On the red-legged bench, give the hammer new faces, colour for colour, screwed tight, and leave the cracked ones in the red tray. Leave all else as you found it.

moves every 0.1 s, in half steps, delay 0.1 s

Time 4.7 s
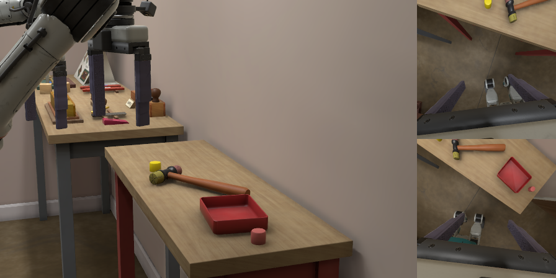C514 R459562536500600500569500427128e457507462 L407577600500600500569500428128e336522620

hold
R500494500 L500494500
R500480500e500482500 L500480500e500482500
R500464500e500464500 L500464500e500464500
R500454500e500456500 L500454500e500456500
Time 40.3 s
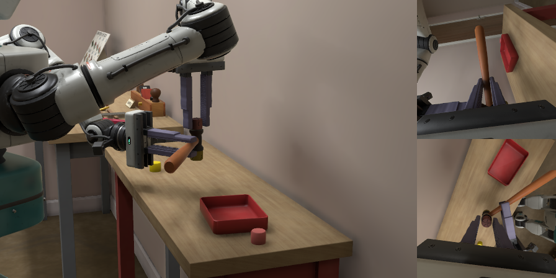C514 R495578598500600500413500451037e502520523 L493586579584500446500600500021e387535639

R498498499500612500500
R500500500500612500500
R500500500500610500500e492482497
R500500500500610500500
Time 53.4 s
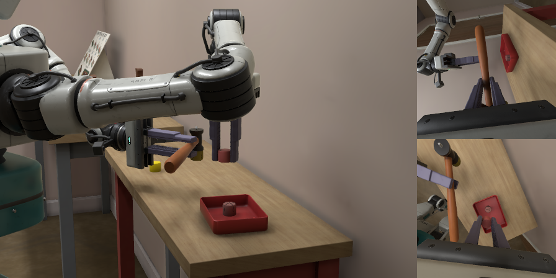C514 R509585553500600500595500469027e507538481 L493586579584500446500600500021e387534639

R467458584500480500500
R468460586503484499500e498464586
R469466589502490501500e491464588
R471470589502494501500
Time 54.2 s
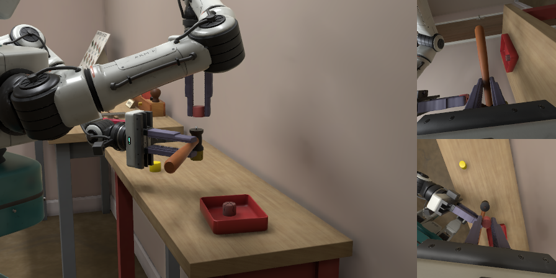C514 R496570592500600499599500489027e504525522 L493586579584500446500600500021e387534639

R499512516503498499500
hold
hold
hold
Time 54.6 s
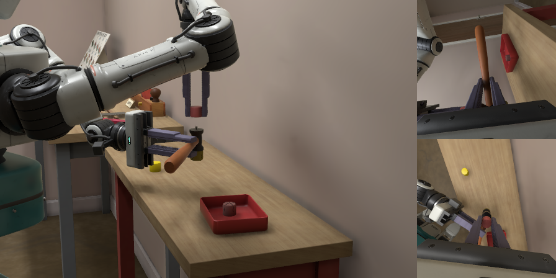C514 R495572598500600500600500491027e503525526 L493586579584500446500600500021e387534639

R500500500
hold
R500504500
R500510500
R500518500
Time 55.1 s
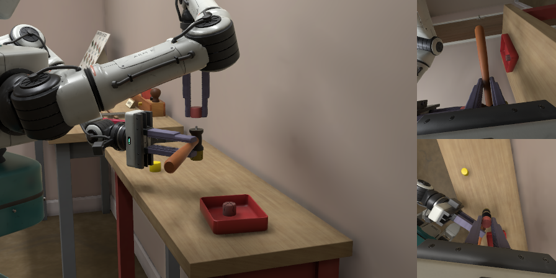C514 R495572598500600500600500491027e503526526 L493586579584500446500600500021e387534639

R499524502
R499522502
R500516500
R500510500
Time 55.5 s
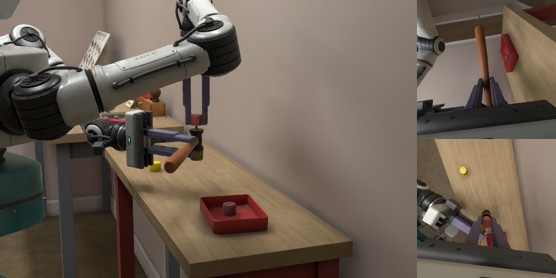C514 R495577598500600500600500491027e504528526 L493586579584500446500600500021e387534639

R500510500
R500508500
R500506500
R500504500
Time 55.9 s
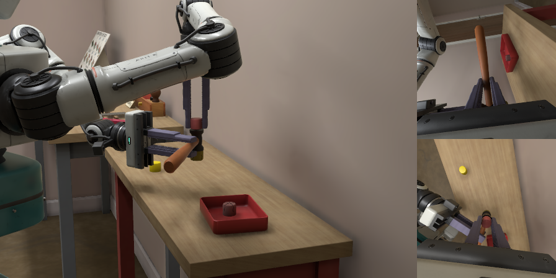C514 R495579598500600500600500491027e504529525 L493586579584500446500600500021e387535639

hold
hold
R500502500500546500500e499492497
R500502500500592500500
R500502500500608500500
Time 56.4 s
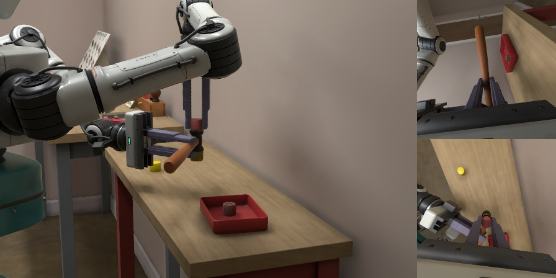C514 R495579598500600500597500478027e504528525 L493586579584500446500600500021e387535639

R500502500500608500500
R500502500500608500500e497488497
R500502500500610500500
R501502498501610498500
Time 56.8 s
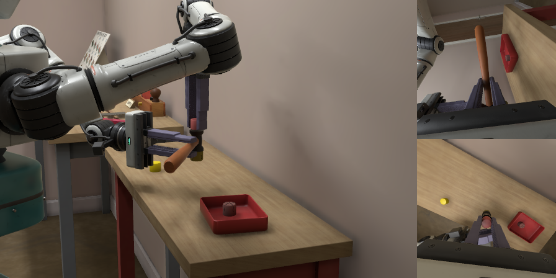C514 R495579598500600500542500409027e503525525 L493586579584500446500600500021e387535639

R500502500501608498500e497488497
R500504500500608500500
R498504499500610500500
R498502499501610498500e496484494
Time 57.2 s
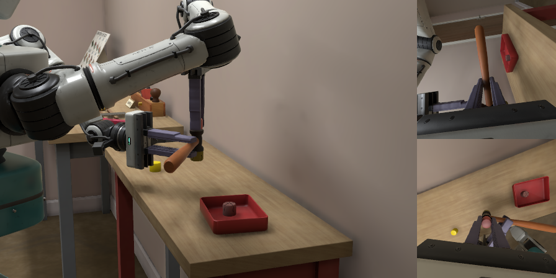C514 R495579598500600500472500404027e503524524 L493586579584500446500600500021e387535639

R498502499501608498500
R498502499500608500500
R500504500500610500500e493482495
R500504500500610500500
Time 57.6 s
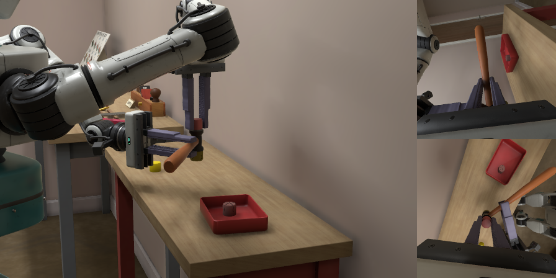C514 R495579597500600500411500455027e502521523 L493586579584500446500600500021e387535639

R498502499501610498500
R498502499501608498500
R497504501500608500500
R499504502500610500500
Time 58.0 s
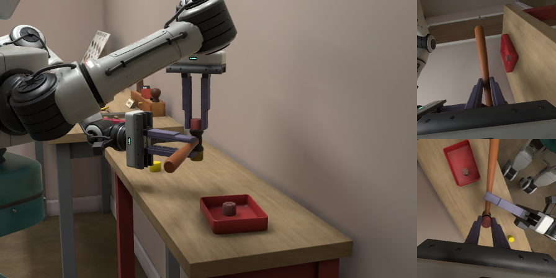C514 R494579597500600500406500535027e501517523 L493586579584500446500600500021e387535639

R499504502500610500500e490480499
R500502500501608498500
R500502500501608498500
R499504502500610500500
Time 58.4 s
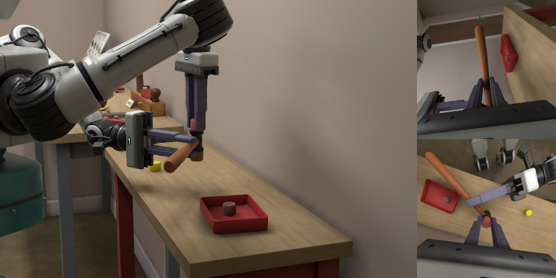C514 R494579598500600500472500596027e498513523 L493586579584500446500600500021e387535639

R499504502500610500500
R499504502500608500500e487478500
R500502500501608498500
R500504500501610498500
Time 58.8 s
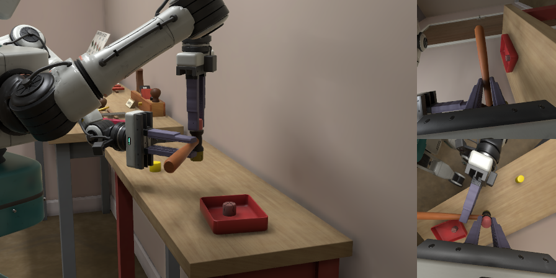C514 R494579598500600500542500591027e496510523 L493586579584500446500600500021e387535639

R500504500500602500500
R502504501500564500500
hold
R500504500
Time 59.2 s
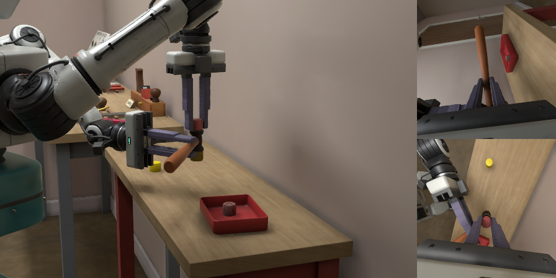C514 R494579598500600500590500544027e494506523 L493586579584500446500600500021e387535639

hold
R500504500500500500510
hold
hold
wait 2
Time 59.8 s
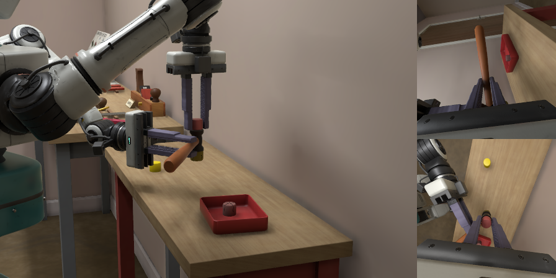C514 R495580598500600499590501543037e494506523 L493585579584500446500600500021e387534639

hold
R500498500501492498500
R500498500501454498500
R498498499500412500500
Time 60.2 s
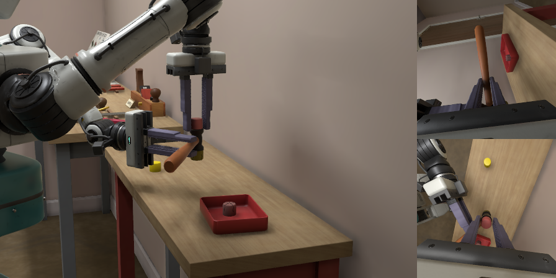C514 R495580598500600500589500545037e494506523 L493586579584500446500600500021e387534639

R500500500499392502500
R500500500500390500500e511516499
R500498500500390500500
R500498500500390500500
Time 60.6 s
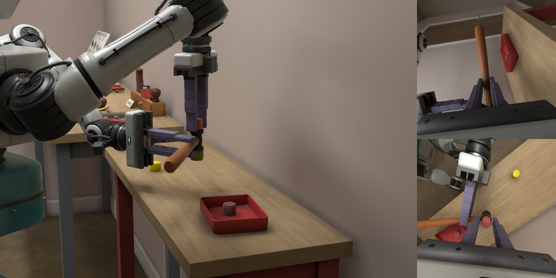C514 R495580598500600500536500593037e497510523 L493586579584500446500600500021e387534639

R500500500500390500500
R500500500500390500500
R500498500500390500500e507514498
R500498500500388500500
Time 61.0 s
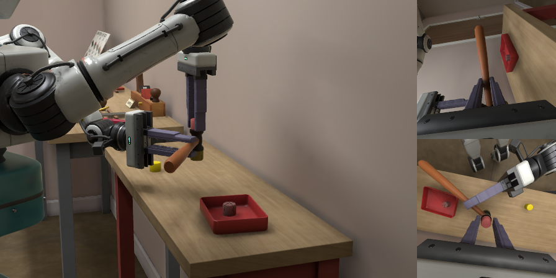C514 R495579598500600500455500589037e499515523 L493586579584500446500600500021e387534639

R500498500500388500500
R500500500500390500500
R500500500500390500500e504510499
R499500497500390500500
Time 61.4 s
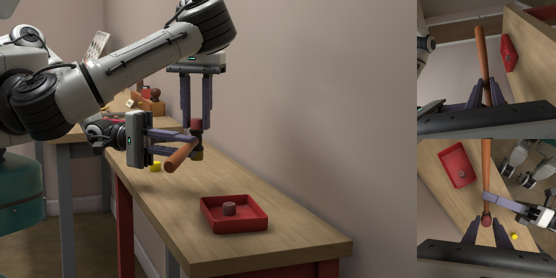C514 R495579598500600500403500526037e501518523 L493586579584500446500600500021e387534639

R498498499500390500500
R500500500500390500500
R500500500500390500500
R500498500500388500500e503510503
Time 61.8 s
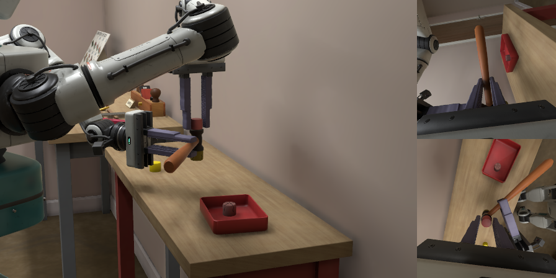C514 R495579598500600500422500438037e502522524 L493586579584500446500600500021e387534639

R500498500500388500500
R500498500500390500500
R500500500500390500500
R500500500498396499500e501506503
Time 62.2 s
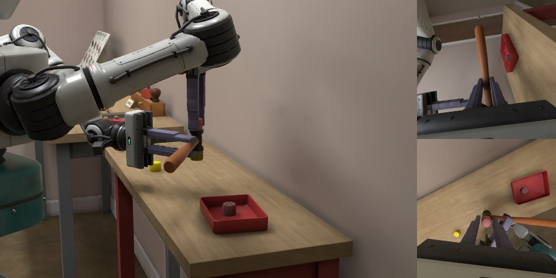C514 R495579598500600501484501401037e503524524 L493586579584500446500600500021e387534639

R501500498498436499500
R500500500500478500500
R500500500
R500500500500500500463
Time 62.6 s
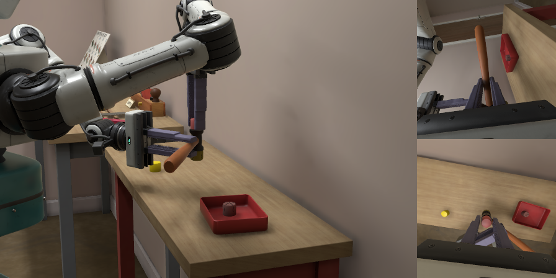C514 R495579598500600500533500406037e503525524 L493586579584500446500600500021e387534639

hold
hold
hold
R500500500500508500500
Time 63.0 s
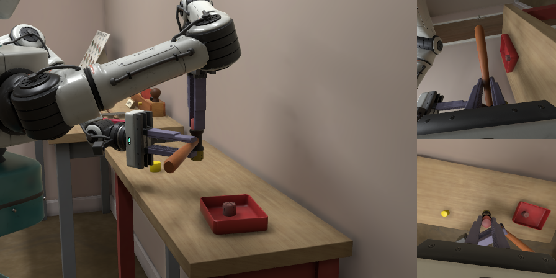C514 R495579598500600500533500406027e503525524 L493586579584500446500600500021e387534639

R500500500500546500500
R500500500500588500500
R498500499500608500500
R498500499500610500500e495484496
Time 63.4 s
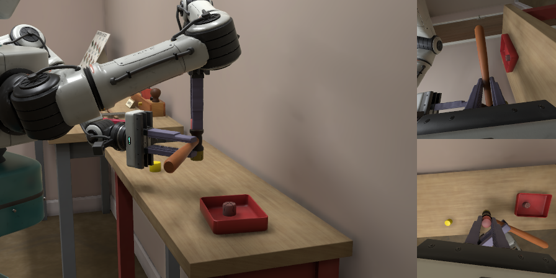C514 R495579598500600500500500400027e503524524 L493586579584500446500600500021e387534639

R498500499500610500500
R500498500500612500500
R500500500500612500500
R500500500500610500500
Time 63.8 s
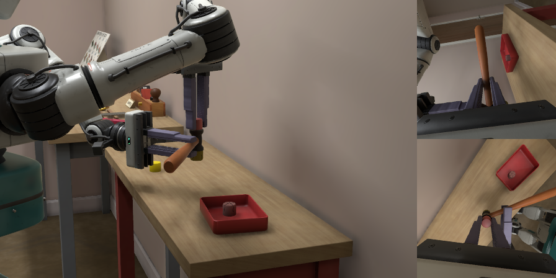C514 R495579598500600500425500434027e502522524 L493586579584500446500600500021e387535639

R500500500500610500500e492480497
R500500500500610500500
R500500500500610500500
R500500500500612500500 L500500500500498500500
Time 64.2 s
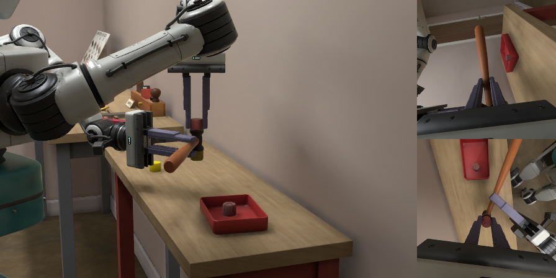C514 R495579598500600500401500511027e501518523 L493586579584500446500600500021e387534639

R500500500500612500500
R500500500500610500500e489478501
R500500500498610499500
R500498500498612499500
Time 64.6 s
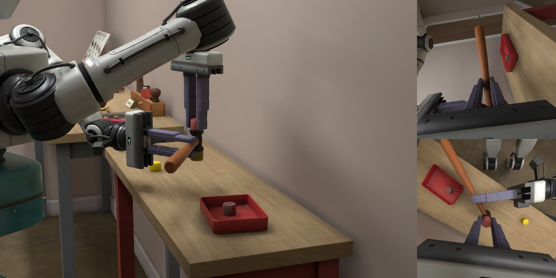C514 R495579598500600500441499581027e500515522 L493586579585500447500600500021e387534639

R500500500500610500500
R500500500500610500500
R500500500500610500500
R500500500500612500500e485476501
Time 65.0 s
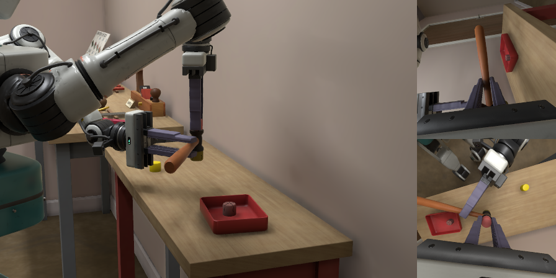C514 R495579598500600500521500598027e497511522 L493586579585500447500600500021e387534639

R500500500500612500500
R500498500498602499500
R500500500500564500500
hold
